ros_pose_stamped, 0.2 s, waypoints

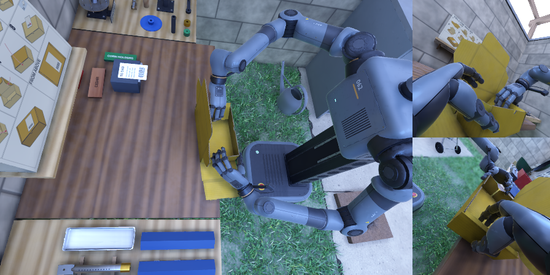R 555 -118 799, 10 3 -99, -9 100 2, 46, tips 17 23 124, 27 86 125, 6 86 125, -15 78 121. L 510 91 832, 11 -99 -13, -87 -4 -50, 83, tips 18 10 123, 27 -89 125, 6 -91 124, -17 -97 120. Base. Camera 739 359 1636, -16 -38 -91, -99 3 16
right_pose: {position: {x: 0.5549, y: -0.1175, z: 0.7994}, orientation: {x: -0.046, y: 0.998, z: 0.011, w: 0.050}}
right_gripper: {position: 0.0464}
right_thumb: {thumb_x: 0.0172, thumb_y: 0.0230, thumb_z: 0.1237}
right_index: {index_x: 0.0271, index_y: 0.0856, index_z: 0.1245}
right_middle: {middle_x: 0.0056, middle_y: 0.0863, middle_z: 0.1245}
right_ring: {ring_x: -0.0154, ring_y: 0.0783, ring_z: 0.1211}
left_pose: {position: {x: 0.5100, y: 0.0913, z: 0.8324}, orientation: {x: 0.412, y: -0.628, z: 0.590, w: 0.296}}
left_gripper: {position: 0.0832}
left_thumb: {thumb_x: 0.0183, thumb_y: 0.0097, thumb_z: 0.1230}
left_index: {index_x: 0.0275, index_y: -0.0894, index_z: 0.1249}
left_middle: {middle_x: 0.0056, middle_y: -0.0906, middle_z: 0.1243}
left_ring: {ring_x: -0.0171, ring_y: -0.0971, ring_z: 0.1201}
base: {forward: 0.0000, left: 0.0000, turn_left: 0.000}

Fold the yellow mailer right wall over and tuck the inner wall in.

right_pose: {position: {x: 0.5564, y: -0.1191, z: 0.7981}, orientation: {x: -0.046, y: 0.998, z: 0.009, w: 0.046}}
right_gripper: {position: 0.0438}
right_thumb: {thumb_x: 0.0172, thumb_y: 0.0248, thumb_z: 0.1237}
right_index: {index_x: 0.0270, index_y: 0.0853, index_z: 0.1246}
right_middle: {middle_x: 0.0056, middle_y: 0.0860, middle_z: 0.1247}
right_ring: {ring_x: -0.0153, ring_y: 0.0779, ring_z: 0.1208}
left_pose: {position: {x: 0.5108, y: 0.0922, z: 0.8222}, orientation: {x: 0.426, y: -0.619, z: 0.582, w: 0.311}}
left_gripper: {position: 0.0809}
left_thumb: {thumb_x: 0.0170, thumb_y: 0.0073, thumb_z: 0.1239}
left_index: {index_x: 0.0273, index_y: -0.0893, index_z: 0.1249}
left_middle: {middle_x: 0.0056, middle_y: -0.0907, middle_z: 0.1242}
left_ring: {ring_x: -0.0160, ring_y: -0.0860, ring_z: 0.1214}
